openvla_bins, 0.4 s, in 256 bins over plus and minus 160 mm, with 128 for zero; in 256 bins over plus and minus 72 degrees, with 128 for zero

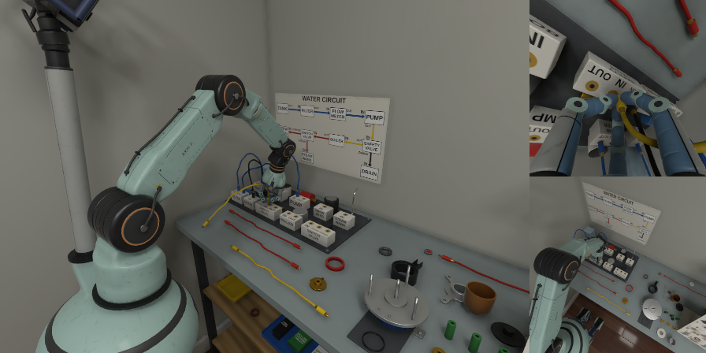R 17 95 1142, -19 82 54, -73 -48 48, 6, tips 0 -8 144, 11 7 145, -10 6 146. Base. Camera 590, -5 -93 -38

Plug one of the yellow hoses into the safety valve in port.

128 128 128 128 128 128 24 128 128 128 128 128 127 128 128 128 128 128 128
